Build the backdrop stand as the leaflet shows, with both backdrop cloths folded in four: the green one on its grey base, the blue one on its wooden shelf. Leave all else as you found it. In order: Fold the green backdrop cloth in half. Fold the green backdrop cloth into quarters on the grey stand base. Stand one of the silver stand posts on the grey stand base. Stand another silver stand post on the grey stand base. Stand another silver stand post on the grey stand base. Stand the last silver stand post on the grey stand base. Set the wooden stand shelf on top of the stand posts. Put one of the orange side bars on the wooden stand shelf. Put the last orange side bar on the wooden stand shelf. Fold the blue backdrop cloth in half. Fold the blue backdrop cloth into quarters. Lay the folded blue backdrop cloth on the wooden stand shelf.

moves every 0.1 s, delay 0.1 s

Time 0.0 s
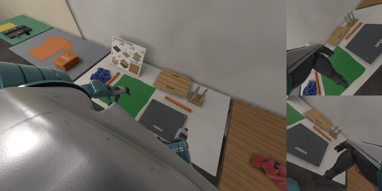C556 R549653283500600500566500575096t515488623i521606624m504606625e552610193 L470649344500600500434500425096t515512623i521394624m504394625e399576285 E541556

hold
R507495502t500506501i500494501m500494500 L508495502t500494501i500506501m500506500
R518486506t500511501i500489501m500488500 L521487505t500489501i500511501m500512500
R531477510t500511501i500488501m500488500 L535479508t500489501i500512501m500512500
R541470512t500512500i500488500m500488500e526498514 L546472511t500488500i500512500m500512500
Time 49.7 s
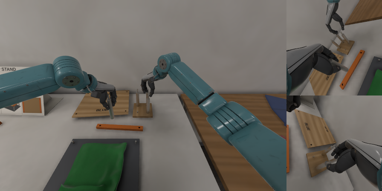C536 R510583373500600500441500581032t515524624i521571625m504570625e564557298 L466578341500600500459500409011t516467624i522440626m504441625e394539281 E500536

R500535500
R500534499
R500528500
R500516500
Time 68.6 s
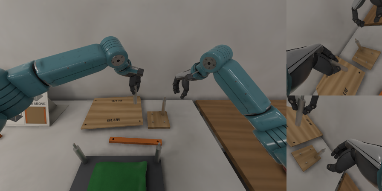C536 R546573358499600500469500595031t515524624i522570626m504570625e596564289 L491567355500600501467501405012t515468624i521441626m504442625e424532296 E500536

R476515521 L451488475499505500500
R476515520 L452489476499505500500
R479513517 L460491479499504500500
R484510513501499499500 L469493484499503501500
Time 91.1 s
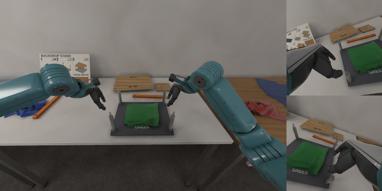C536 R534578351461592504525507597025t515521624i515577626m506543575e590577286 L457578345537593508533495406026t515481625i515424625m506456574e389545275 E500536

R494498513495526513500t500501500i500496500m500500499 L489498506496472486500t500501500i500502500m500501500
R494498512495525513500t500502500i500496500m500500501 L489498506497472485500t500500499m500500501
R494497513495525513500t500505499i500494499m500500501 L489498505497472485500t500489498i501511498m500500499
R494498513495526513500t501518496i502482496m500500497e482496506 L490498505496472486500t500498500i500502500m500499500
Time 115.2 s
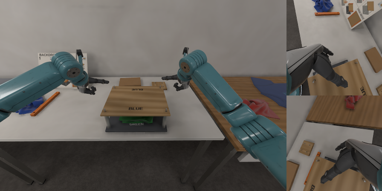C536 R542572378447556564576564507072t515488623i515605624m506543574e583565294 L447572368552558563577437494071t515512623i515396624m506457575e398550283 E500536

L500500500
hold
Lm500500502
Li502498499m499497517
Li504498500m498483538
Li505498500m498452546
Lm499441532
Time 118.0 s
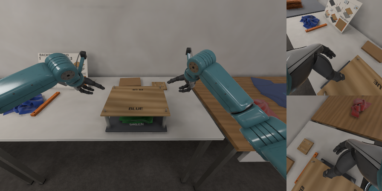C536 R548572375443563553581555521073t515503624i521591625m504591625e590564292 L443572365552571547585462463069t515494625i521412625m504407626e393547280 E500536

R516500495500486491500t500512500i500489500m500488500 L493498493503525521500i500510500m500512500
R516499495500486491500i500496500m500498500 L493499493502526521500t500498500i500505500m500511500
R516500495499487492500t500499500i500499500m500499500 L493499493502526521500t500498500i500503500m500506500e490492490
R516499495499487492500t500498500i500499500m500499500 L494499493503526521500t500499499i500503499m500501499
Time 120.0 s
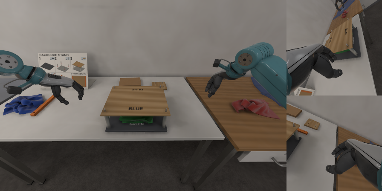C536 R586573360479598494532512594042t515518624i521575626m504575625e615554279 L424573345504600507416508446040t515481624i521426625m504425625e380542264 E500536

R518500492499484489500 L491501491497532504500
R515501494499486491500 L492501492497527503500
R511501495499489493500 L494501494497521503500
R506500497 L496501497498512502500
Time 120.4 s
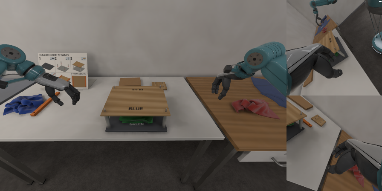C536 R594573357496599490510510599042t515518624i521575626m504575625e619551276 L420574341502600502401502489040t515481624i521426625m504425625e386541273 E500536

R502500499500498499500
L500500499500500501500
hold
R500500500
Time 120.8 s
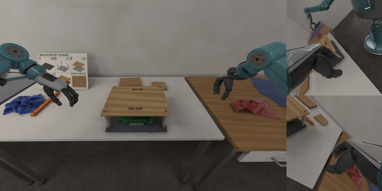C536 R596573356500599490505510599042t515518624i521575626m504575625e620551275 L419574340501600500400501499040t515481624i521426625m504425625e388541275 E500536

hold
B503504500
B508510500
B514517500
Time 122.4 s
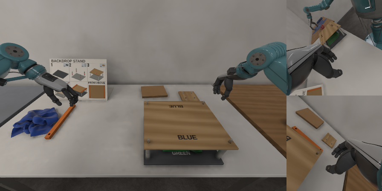C536 R596573356500599490505510599042t515518624i521575626m504575625e620551275 L419574340500600500400500499040t515481624i521426625m504425625e388541275 E500536

B536546501
B533542500
B530537500
B525531501
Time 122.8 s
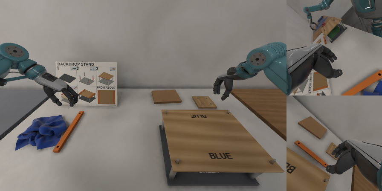C536 R596573356500599490505510599042t515518624i521575626m504575625e620551275 L419574340500600500400500499040t515481624i521426625m504425625e389541275 E500536

B520526501
B516520500
B511513500
B505506500
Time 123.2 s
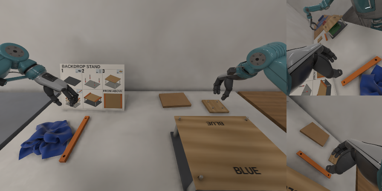C536 R596573356500599490505510599042t515518624i521575626m504575625e620551275 L419574340500600500400500499040t515481624i521426625m504425625e389541275 E500536

hold
hold
hold
hold
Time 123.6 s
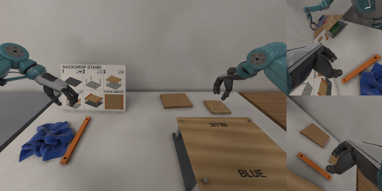C536 R596573356500599490505510599042t515518624i521575626m504575625e619551275 L419574340500600500400500499040t515481624i521426625m504425625e388541275 E500536

hold
hold
R501512499 L501512500
R501525498 L501525500
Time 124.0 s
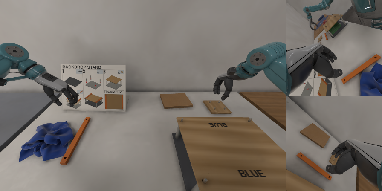C536 R596574356499599490505510599042t515518624i521575626m504575625e620551275 L419574340500600500400500499040t515481624i521426625m504425625e388541275 E500536

R502535497500501500500 L501535500500501500500
R502540497 L502540501
R502543498 L501543500
R500543499 L501542500
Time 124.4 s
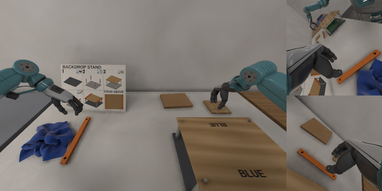C536 R597589355500599490506510599042t515518624i521575626m504575625e622557271 L420590340500600500400500500040t515481624i521426625m504425625e388547274 E500536

R500541500 L500541500e501513499
R500539500 L500539500
R500533500 L500533500
R500526500 L500525500
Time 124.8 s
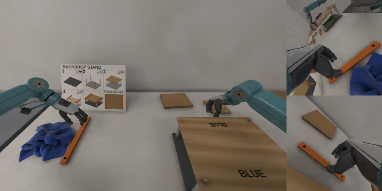C536 R597606355500599489506511599042t515518624i521575626m504575625e622564268 L420607340500600500400500500040t515481624i521426625m504425625e388553274 E500536

R500514500 L499514500
R500505500
hold
hold
hold
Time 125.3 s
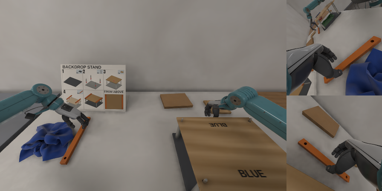C536 R597612355499599490506510599042t515518624i521575626m504575625e621566268 L420612340500600500400500500040t515481624i521426625m504425625e389556274 E500536

R500506500 L500506502
R500512500 L501512504
R500515500 L501516504
R500515500 L500515503499500501500
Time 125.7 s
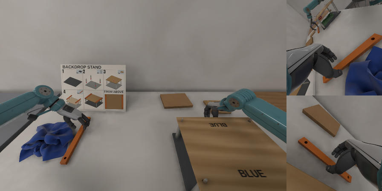C536 R597615355499599490506510599042t515518624i521575626m504575625e621567267 L420616341500600500400500500040t515481624i521426625m504425625e391558275 E500536

R500514500 L500514501
R500512500 L500511500
L500507500
hold
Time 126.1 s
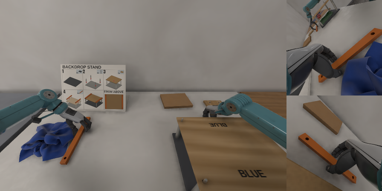C536 R597620355500599490506510599042t515518624i521575626m504575625e620570267 L420621341499600499400499500040t515481624i521426625m504425625e393560276 E500536

R500500500
hold
Rt500503500i500496500m500498500 Lt500497500i500502500m500503500
Rt500505500i500494500m500495500 Lt500495500i500504500m500505500
Rt500505500i500494500 Lt500495500i500504500
Rt500504500i500494500m500495500 Lt500495500i500504500m500505500
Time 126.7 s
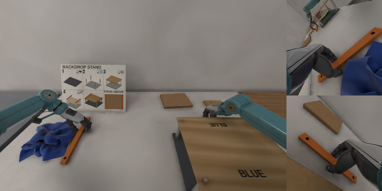C536 R597621355499599490506510599037t515520624i521572626m504573625e620570267 L420621341499600499400499500036t515478624i521428625m504428625e393560276 E500536

Rt500504500i500494500m500495500 Lt500496500i500504500m500505500
Ri500494500m500495500 Lt500496500i500504500m500505500
Rt500504500i500494499m500495500 Lt500496500i500504500m500505500
Rt500504500i500493499m500495500 Lt500496500i500505500m500505500
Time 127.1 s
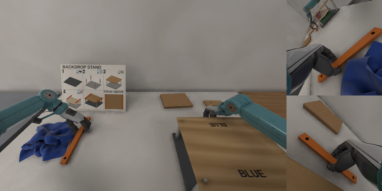C536 R597621355499599490506510599026t515525624i521565626m504567625e620570267 L420621341499600499400499500025t515473624i521432625m504434625e393560276 E500536

Rt500501500i500498500m500495500 Lt500501500m499500500
Rt500499500m500495500 Lt500501500i500505500m500499500
Rt500505499i500497499m500500499 Lt500495498i500502499m500502499
Rt501514497i500492498m500498499 Lt501486496i500505498m501505498
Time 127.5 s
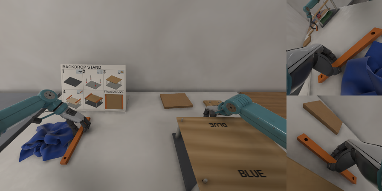C536 R597620355499599490506510599022t515525625i521562626m504562626e620570267 L420621341499600499400499500023t515474625i521437626m504435626e393560276 E500536

Rt502521494i499488496m500496498 Lt502479494i499509497m500507498
Rt502521494i499487496m500494498 Lt502479494i499512496m500507497
Ri499486495m500493497 Lt502481494m500508497
hold
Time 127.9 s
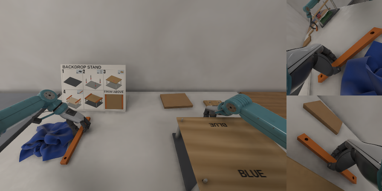C536 R597620355499599490506510599019t515528624i521562626m504563625e620570267 L420621341499600499400499500019t515470624i521436625m504436625e393560276 E500536

hold
R500494500t502520494e502494501 L500494500
R500486500 L500486500
R500474500 L500474500501500499500
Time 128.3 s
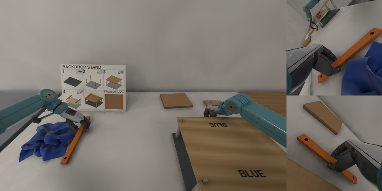C536 R597619355500599490506510599019t515528624i521561626m504562625e620569267 L420620341499600499400499500019t515470624i521436625m504436625e393560276 E500536

R501464500 L500463500
R501454500 L500454500e493479499
R500449500 L500448500e494475500
R499446500 L500446500
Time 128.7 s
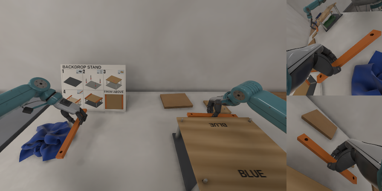C536 R597603355499599490506510599019t515528624i521561626m504562625e622564268 L420603341500600501400500500019t516470624i521436625m504437625e390554275 E500536

R498447499499498501500 L501448500
R493456498499494501500 L506456502
R486467497500488500500 L512467503
R477480495500481500500 L519480504
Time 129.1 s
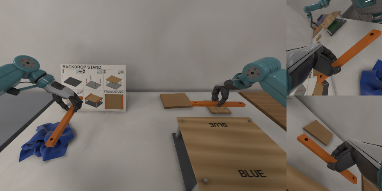C536 R595582354499599489500511599019t515528624i521561626m504562625e622556272 L422583342500600501400500500019t516470624i521436625m504437625e389545276 E500536

R471489493500476500500 L524490505
R468495492500474500500 L526495505
R467495492500473500500 L527496505
R467495492500473500500e493498508 L527496505t500482494e510495509
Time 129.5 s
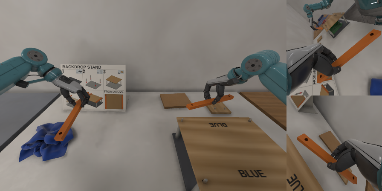C536 R583578351503599490465511593019t515528624i521561626m504562625e620555274 L432578344500600500400500500019t516470624i521436625m504437625e393543279 E500536

R467496493500473500500 L527495506
R468496492500473501500 L527495505
R468496492500473501500 L527496505
R468495492500473500500 L527496505
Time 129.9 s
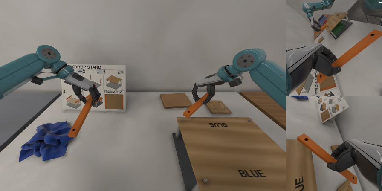C536 R569576348507599493431510572019t515528624i521561626m504562625e616555278 L443576346500600500400500500019t515470624i521436625m504436625e398542283 E500536

R467495492500473500500 L526496506
R467496491500473500500 L526496506
R467496492500474500500 L527496505
R468495492500474500500 L526496505
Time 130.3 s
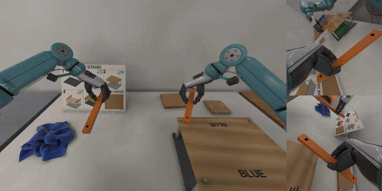C536 R555574344509599496408510539019t515528624i521561626m504562625e608555285 L455575349500600500400500500019t515470624i521436625m504436625e404541288 E500536

R469496492500474500500 L525496505
R474497493500478500500 L522496504e514494507
R480497495500484500500 L517497503500500500500
R489498497500491501500 L509498502
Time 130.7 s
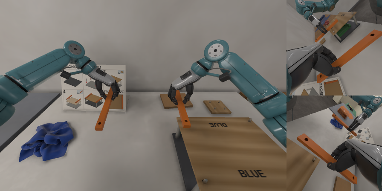C536 R543573341510599500401510505019t515528624i521561626m504562625e598553291 L465573351500600500400500500019t515470624i521436625m504436625e411540291 E500536

hold
hold
hold
B500499500
B498494500
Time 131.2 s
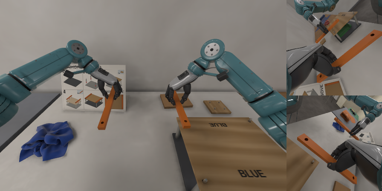C536 R541572341509600500400509500019t515528624i521561626m504562625e596553292 L466573351500600500400500500019t515470624i521436625m504436625e412539292 E500536

B496485500
B493474500
R502499499500500500500 B491464500
L502499499 B488455500
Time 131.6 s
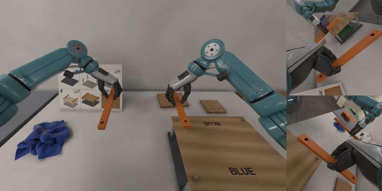C536 R541572341510600500400510500019t515528624i521561626m504562625e594553293 L466573351500600500400500500019t515470624i521437625m504436625e411539293 E500536

B486449500
B485444500
B485440500
B484438500
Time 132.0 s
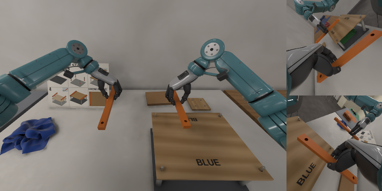C536 R541572341510600500400510500019t515528624i521561626m504562625e593553293 L466573351500600500400500500019t515470624i521437625m504436625e409539293 E500536

B484438500
B484440500
B485444500
B487450500
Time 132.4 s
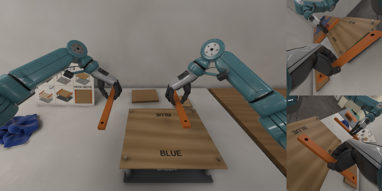C536 R541572341510600500400510500019t515528624i521561626m504562625e592553293 L466573351500600500400500500019t515470624i521436625m504436625e409539293 E500536

B489458500
B491466500
B493475500
B496486500
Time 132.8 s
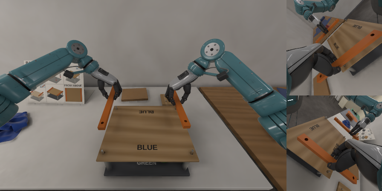C536 R541572341509600500400509500019t515528624i521561626m504562625e594553293 L466573351500600500400500500019t515470624i521436625m504436625e411539293 E500536

hold
hold
hold
hold
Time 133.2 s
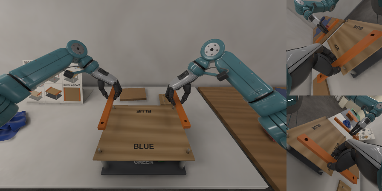C536 R541572341510600500400510500019t515528624i521561626m504562625e596553292 L466573351500600500400500500019t515470624i521437625m504436625e413539292 E500536

hold
hold
R500503494 L500503494499500500500
R500506486 L500506486498500499500
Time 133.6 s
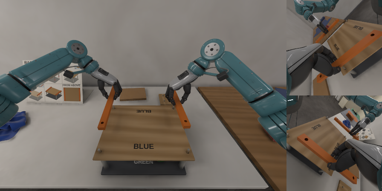C536 R541572341510600500400510500019t515528624i521561626m504562625e596553292 L466573351500600500400500500019t515470624i521437625m504436625e412539292 E500536

R500509479499500501500 L500509480498500499500
R500511476 L500510476497501499500
R500512474499500501500 L500512474497501499500
R500512474499500501500 L500512475497501499500
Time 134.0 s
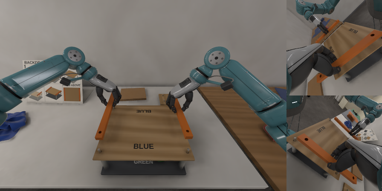C536 R541577332509600500400509500019t515528624i521561626m504562625e601558288 L466578342501600497400501501019t515470624i521437625m504436625e406543289 E500536

R500510478498500501500 L500510479497500499500
R500507484 L501507484497500499500
R500504491 L500504491
hold
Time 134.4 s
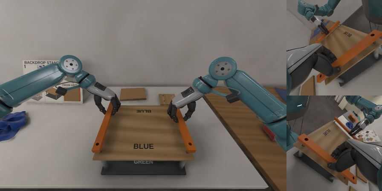C536 R541581323508600498400508500019t515528624i521561626m504562625e606562284 L467582333502600493400502501019t515470624i521436625m504436625e400546285 E500536

hold
hold
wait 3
R499500501
hold
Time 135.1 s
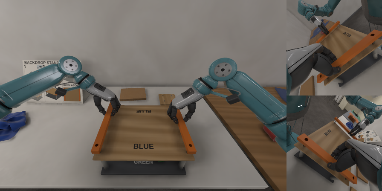C536 R541581323508600498400508500019t515528624i521561626m504562625e607563283 L466582333502600493400502501019t515470624i521437625m504436625e399547284 E500536

hold
hold
R501500499500500501500 L500501500
R501503499501500502500 L501503500500500501500
R501505499 L501505500
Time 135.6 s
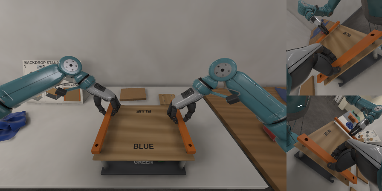C536 R541581323507600498400507500019t515528624i521561626m504562625e607563283 L467582333502600493400502501019t515470624i521437625m504436625e399547284 E500536

R501506500500501501500 L500506500500500501500e500498500
R500505500 L500506500
R500505500t501520494i499486495 L500505500
R500506500 L500506499
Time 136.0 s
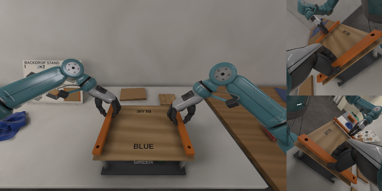C536 R541584323505600498400505501019t515528624i521561626m504562625e608564282 L467585333501600493400501501019t515470624i521437625m504436625e400547285 E500536

R500506500 L500505500
R500505500 L500505500
R500505500 L500505500
R500505500 L500505500
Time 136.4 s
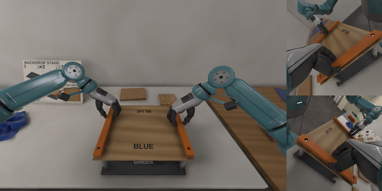C536 R541586323506600498400506501019t515528624i521561626m504562625e608566281 L467587333501600493400501501019t515470624i521437625m504436625e399548284 E500536

R500504499 L500504500
R500502499
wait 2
R500500500t501511498i500492498m501496499 Lt501490498i500507498m500504499
Rt500501500i500499500m500499500 Lt500499500i500501500m500501500
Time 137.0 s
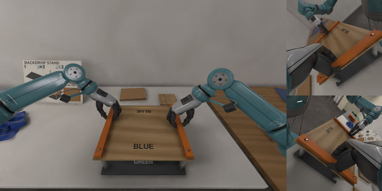C536 R541588323505600498400505501019t515528624i521561626m504562625e608566281 L467589333501600493400501501019t515470624i521437625m504437625e399549284 E500536

Rt500499500i500501500m500501500 Lt500501500i500499500m500499500
Rt500499500i500501500m500502500 Lt500501500i500498500m500498500
Rt500498500i500502500m500502500 Lt500501500i500498500m500497500
Rt500498500i500503500m500503500 L500501500t500502500i500497500m500497500
Rt500493499i500509499m500507499 Lt500503500i500497500m500495501
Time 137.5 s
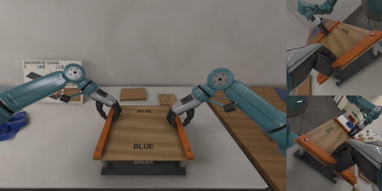C536 R541588323506600498400506501024t514525625i521564626m504565626e608566281 L467589333501600493400501501023t515473624i521434625m504435624e399549284 E500536

Rt501495500m500507500 Lm500495501
Rt501498500 Lm500495501
Ri500502500 Lm500495501
Rt500501500
